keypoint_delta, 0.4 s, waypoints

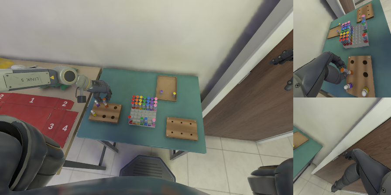R 466 336 298, 0 100 0, 12 0 99, 96, tips 15 -12 123, 21 106 124, 4 106 125, -13 107 122, -28 104 102. L -225 582 337, -14 99 -7, -88 -15 -46, 8, tips 15 -34 124, 24 -58 125, 6 -56 125, -10 -42 56, -22 -42 51. Base. Head 7 59. Camera 1546, 0 86 51, 100 0 0

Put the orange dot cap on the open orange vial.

R501500500 L497508499511502504496499497t501481493i498510496m500509496r500500500l501501500 B500500500
